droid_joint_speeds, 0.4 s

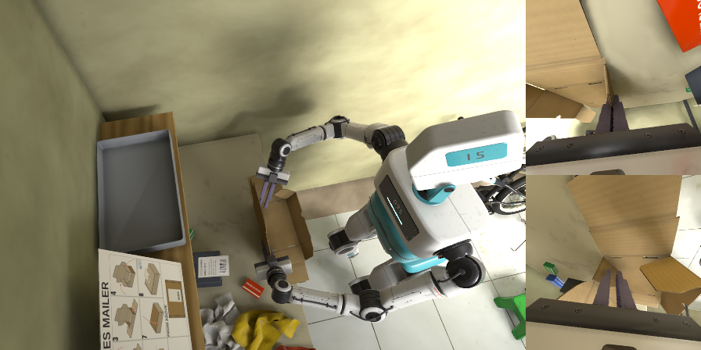R joints 4 47 -1 106 73 -69 127, 490 -284 828, 45 50 -74, -85 48 -19, 12. L joints 48 1 -38 52 80 -72 107, 539 -120 824, -7 -83 -56, 100 -8 -1, 2. Torso joints 345. Base. Camera 715 287 2235, -17 -44 -88, -95 32 2

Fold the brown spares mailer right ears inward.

[-0.27, 0.23, 0.23, 0.08, 0.24, -0.07, -0.40, 0.90, 0.00, 0.00, 0.00, 0.00, 0.00, 0.00, 0.00, 1.00, 0.000, 0.000, 0.000, 0.000]
